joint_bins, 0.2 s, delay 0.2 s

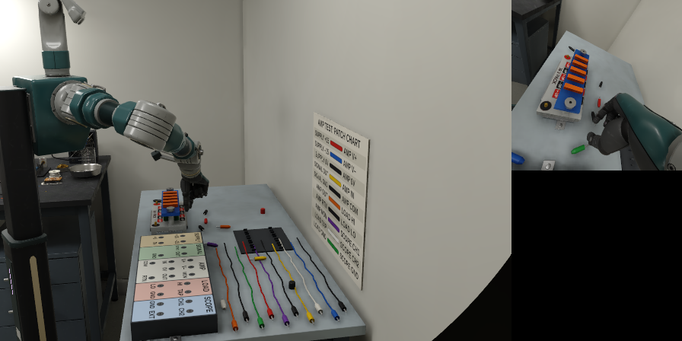R joints 59 89 -89 131 71 -35 5, 347 -223 106, -11 3 -99, 74 66 -7, 9, tips 15 30 124, 15 64 125, 6 44 73, -10 40 65, -22 41 57. Torso joints 806. Base. Camera -447 -1554 627, 61 75 -26, 78 -63 -1

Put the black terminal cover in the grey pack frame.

124 139 127 119 116 133 143 25 128 128 128 128 128 128 128 128 128 128 128 128 128 127 129 128 128 128 128
